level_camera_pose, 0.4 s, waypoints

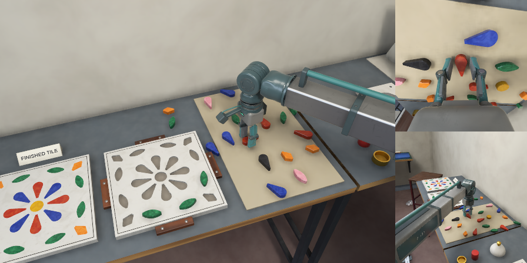R 129 752 731, 0 100 0, -43 0 91, 38. Base. Camera 780, -3 70 71, 100 4 0
R532688433500600500457500591038 B500500500

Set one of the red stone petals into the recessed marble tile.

R532688433500600500458500591017
